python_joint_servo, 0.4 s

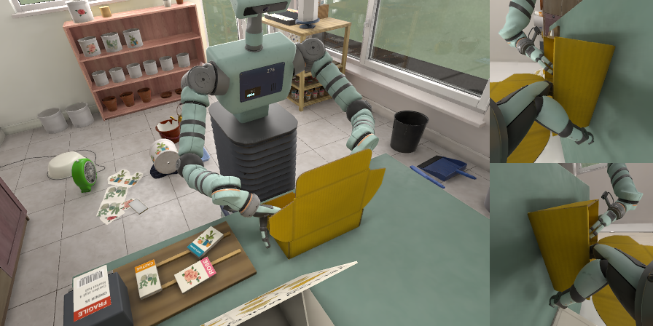R joints 44 31 -3 83 90 -84 -67, 646 -220 818, 61 4 -79, -2 100 3, 70, tips 13 -2 104, 18 80 106, 3 81 105. L joints 61 25 -36 79 73 -60 -45, 650 8 817, 61 -4 -79, 3 100 -3, 70, tips 13 2 105, 18 -81 105, 3 -81 105. Torso joints 174. Base. Camera 1093 -465 1467, -75 28 -60, 41 91 -9
right.servo_j([0.773, 0.545, -0.048, 1.441, 1.577, -1.468, -1.162])
right.gripper.move(0.070)
right.move_thumb(0.013, -0.002, 0.104)
right.move_index(0.018, 0.080, 0.106)
right.move_middle(0.003, 0.081, 0.105)
left.servo_j([1.066, 0.439, -0.637, 1.372, 1.269, -1.050, -0.790])
left.gripper.move(0.070)
left.move_thumb(0.013, 0.002, 0.105)
left.move_index(0.018, -0.081, 0.105)
left.move_middle(0.003, -0.081, 0.105)
torso.move(0.174)
base.move(0.000, 0.000, 0.000)

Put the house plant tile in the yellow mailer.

right.servo_j([0.844, 0.621, -0.064, 1.509, 1.651, -1.549, -1.005])
right.move_thumb(0.013, -0.001, 0.104)
right.move_index(0.018, 0.081, 0.105)
left.servo_j([1.145, 0.488, -0.620, 1.448, 1.334, -1.164, -0.669])
left.move_index(0.018, -0.080, 0.105)
left.move_middle(0.003, -0.079, 0.105)
